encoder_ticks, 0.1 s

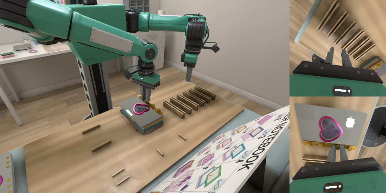R joints 109 15 -117 98 -74 66 149, 553 -8 74, 0 0 -100, -96 -28 0, 14. L joints 88 45 -84 102 89 -94 -92, 592 221 121, 1 0 -100, 51 -86 1, 24. Torso joints 551. Base. Camera 996 -348 449, -67 50 -55, 60 80 0
3283,2216,716,3162,1206,2803,3748,14,3051,2559,1088,3207,3061,978,997,24,551,0,0,2048

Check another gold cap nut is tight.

3282,2217,716,3161,1207,2804,3746,24,3051,2559,1088,3207,3061,978,997,24,551,0,0,2048
